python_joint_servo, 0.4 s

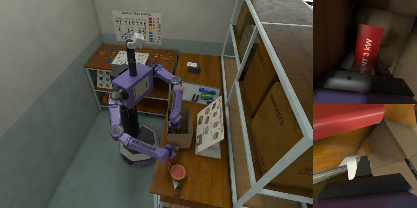R joints 72 48 103 64 -25 -80 -39, 631 -219 81, 12 80 -59, -91 33 25, 0. L joints 92 -6 77 58 -48 -105 39, 516 -79 47, -6 9 -99, 84 54 0, 55. Torso joints 785. Base. Camera 927 -859 1276, -42 56 -72, 81 59 -1
right.servo_j([1.258, 0.841, 1.803, 1.118, -0.430, -1.399, -0.682])
right.gripper.move(0.000)
left.servo_j([1.611, -0.113, 1.352, 1.014, -0.830, -1.829, 0.686])
left.gripper.move(0.055)
torso.move(0.785)
base.move(0.000, 0.000, 0.000)

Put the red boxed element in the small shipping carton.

right.servo_j([1.258, 0.842, 1.803, 1.119, -0.430, -1.399, -0.682])
left.servo_j([1.597, -0.113, 1.338, 1.015, -0.850, -1.800, 0.674])
left.gripper.move(0.049)
